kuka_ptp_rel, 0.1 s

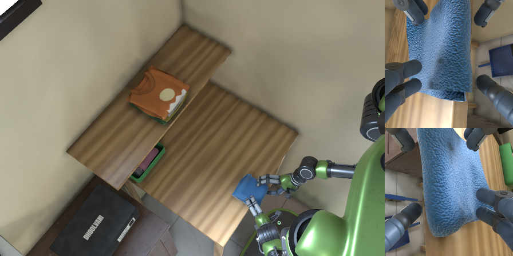R joints -18 -37 102 26 -50 -21, 295 -71 816, 70 53 -47, 56 0 83, 59, tips 0 -39 145, 12 38 147, -12 37 146. L joints -44 -33 101 14 -44 12, 289 15 815, 70 -53 -47, -56 0 -83, 59, tips 0 39 145, 12 -37 147, -12 -38 147. Torso joints 738. Base. Camera 191 496 2493, 28 -34 -90, -81 -58 -4

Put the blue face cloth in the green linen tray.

R: PTP_REL {A1 -0.33, A2 -0.49, A3 0.75, A4 -0.27, A5 0.59, A6 0.25}
R: GRIP(59.7)
L: PTP_REL {A1 -0.17, A2 -0.43, A3 0.81, A4 -0.54, A5 0.22, A6 0.35}
L: GRIP(59.9)
